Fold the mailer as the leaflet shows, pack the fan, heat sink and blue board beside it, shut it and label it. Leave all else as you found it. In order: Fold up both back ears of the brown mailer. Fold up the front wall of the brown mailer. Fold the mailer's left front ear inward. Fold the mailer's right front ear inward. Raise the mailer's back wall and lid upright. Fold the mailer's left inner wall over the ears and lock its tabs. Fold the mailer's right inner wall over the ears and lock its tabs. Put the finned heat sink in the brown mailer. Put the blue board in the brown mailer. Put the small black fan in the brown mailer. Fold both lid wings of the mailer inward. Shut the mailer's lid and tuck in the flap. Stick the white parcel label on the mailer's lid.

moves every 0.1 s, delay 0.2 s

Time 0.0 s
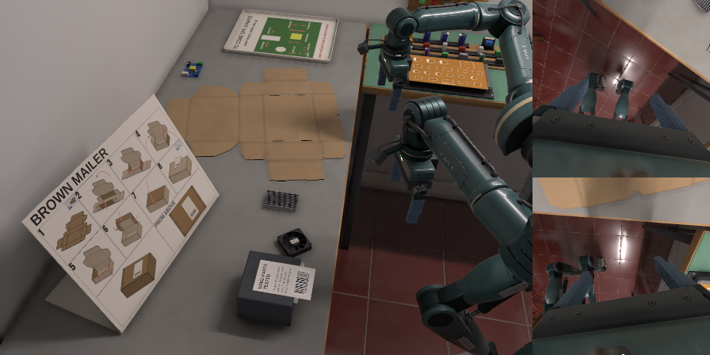C544 R587709556501600499490501599110e660659572 L575698444500600500490500599110e605653375

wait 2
L499501501501500501500
L497501503502500501500
L495502504503500502500
L492503506504500503500
L490504508506500504500e500500497
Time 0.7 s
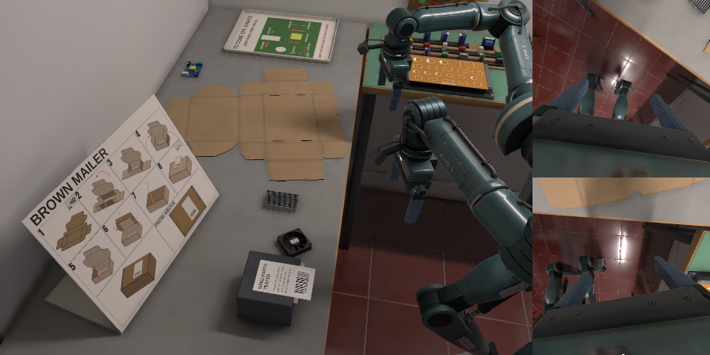C544 R587709556501600499490501599110e660659572 L574698445499600502490498599110e604653375

L489504510507500505500e501500496
L487503511508501506500e500502496
L484503512509501507500e500503495
L483502514511501508500e500503494
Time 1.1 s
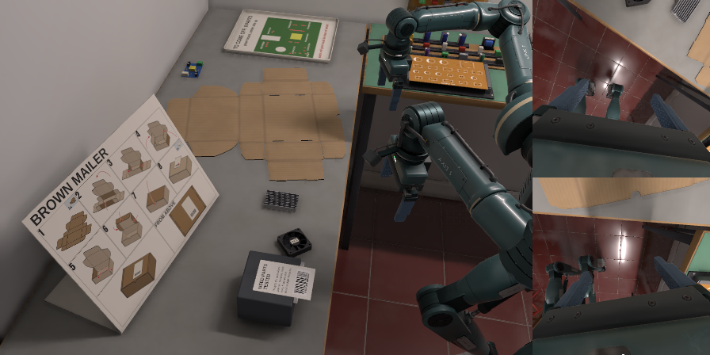C544 R587709556501600499490501599110e660659572 L570700448493599511491488599110e604654374

L482501515512501508500e499504494
L480500516512501509500e499504494
L479499517513502511500e499504493
L479497517514503512500e500504492
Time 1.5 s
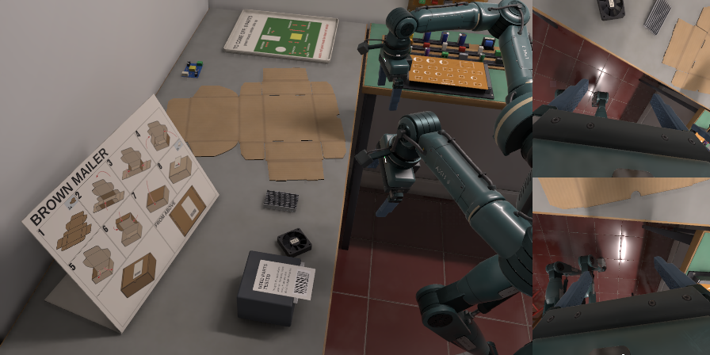C544 R587709556501600499490501599110e660659572 L562700455481594528495471596110e604655372

L479494517515503512500e500505491
L479491517516503513500e500506491
L480488517516504514500e500506491
L481485516516506516500e500507490
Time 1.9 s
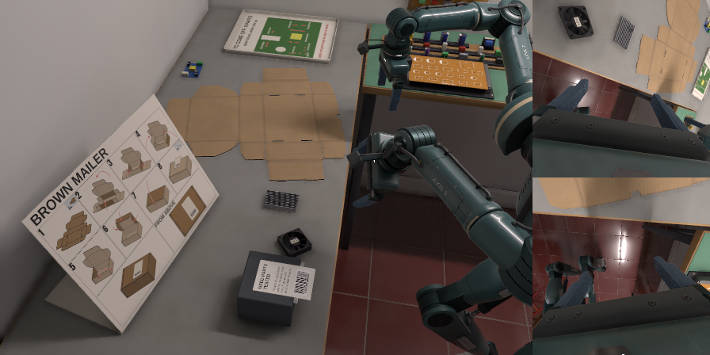C544 R587709556501600499490501599110e660659572 L552699463467581548506451587110e604657369

L482481516516508519500e500506491
L483475515515510524500e500506491
L485467514512513531500e500506492
L490461512507516540500e500507493
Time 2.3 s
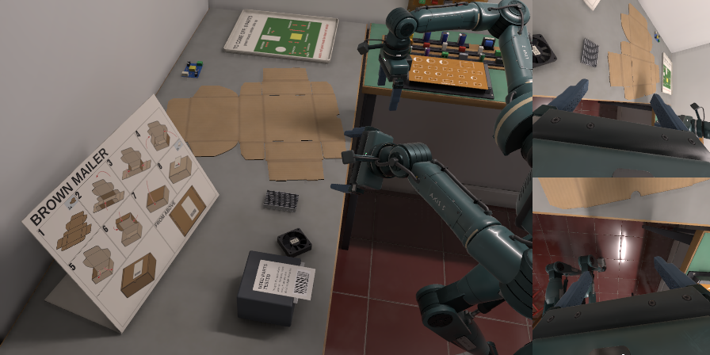C544 R587709556501600499490501599110e660659572 L544691470455556569530436571110e604660365

L496455512503518549500
L506452512499519556500
L515455510496518560500
L523462509494517562500
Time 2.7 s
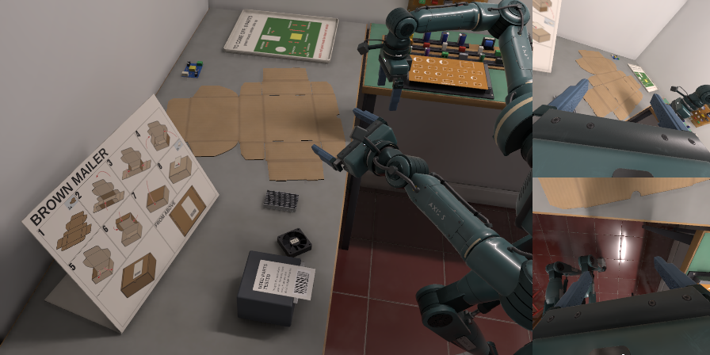C544 R587709556501600499490501599110e660659572 L541673475451517586580468551110e604663362

L529470507493516563500
L534479506492515564500
L538489505493514563500
L539498503493513563500
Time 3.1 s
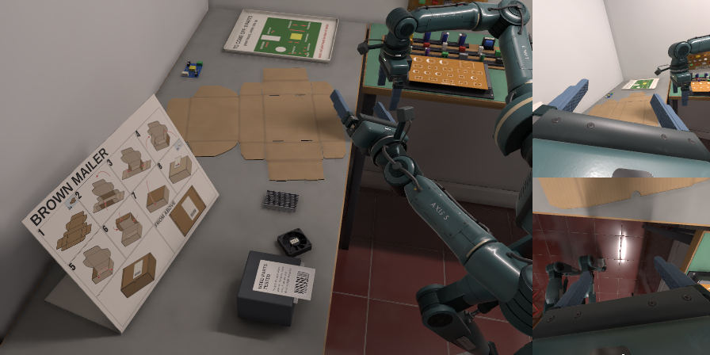C544 R587709556501600499490501599110e660659572 L552658479475489596579556527110e603664361

L538508500493514562500
L537517498493515561500
L534526495494517560500
L530533490494519558500
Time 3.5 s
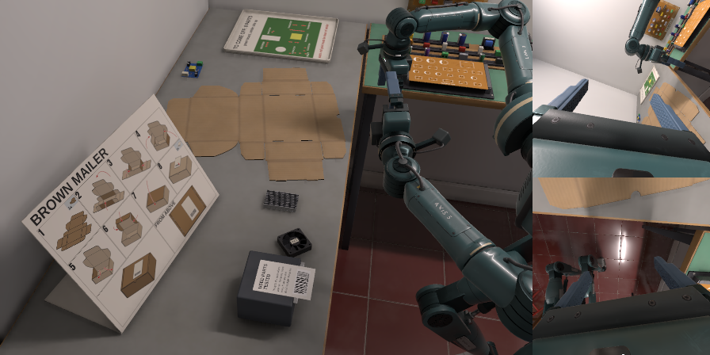C544 R587709556501600499490501599110e660659572 L569659480509491599501600509110e603667360

L523538486493520554500
L516542482493521552500e498504501
L510545479492522549500e498505500
L504545475491523545500e499503500
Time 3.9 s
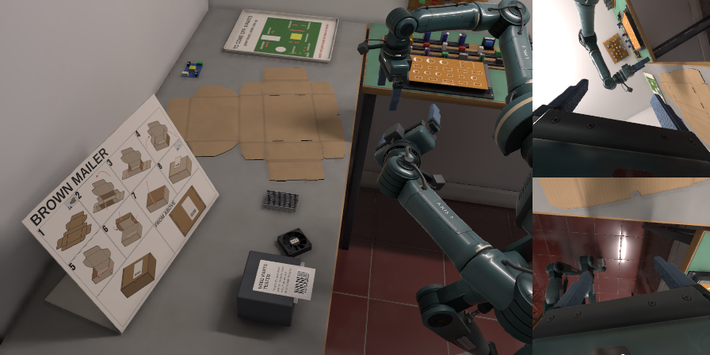C544 R587709556501600499490501599110e660659572 L581674474534520592426567513110e603668360

L498543472490524542500e500503499
L492542469489524538500e499503501
L488539466488524534500e499503500
L485534465487524531500e499502501
